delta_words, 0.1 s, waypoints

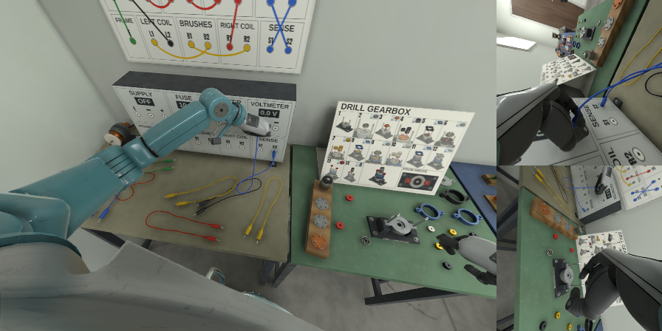R 468 455 104, 35 92 19, -47 0 88, 11, tips 18 28 106, 17 66 108, 6 43 74. L 36 439 502, 9 83 56, -99 0 16, 0, tips 18 -40 106, 20 -49 107, 7 -44 64. Base. Head 21 51. Camera 618, 0 77 64, 100 0 0

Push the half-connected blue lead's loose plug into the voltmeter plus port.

R right 0 ccw 1 close 1t500500500i500500499m500500500 L right 2 up 6 away 4 cw 1 open 1t504474481i506521481m500500500 B500500500
